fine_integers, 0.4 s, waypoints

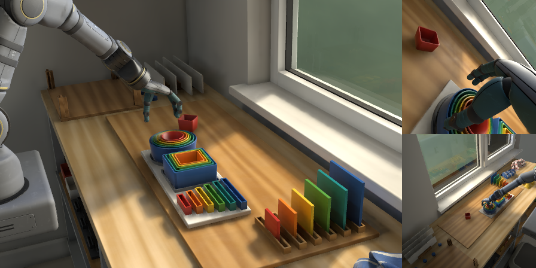R 510 192 124, 2 0 -100, 100 -5 2, 71, tips 13 -2 105, 18 82 105, 4 81 105. Base. Camera 114 -1122 651, 33 86 -39, 92 -38 -4
50990,19151,12422,22623,21587,163,7148,1312,-248,10472,1766,8175,10535,362,8145,10513,0,0,0

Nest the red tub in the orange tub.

53772,22080,11353,20257,23815,167,6730,1312,52,10472,1766,7875,10535,362,7919,10512,3,99,1
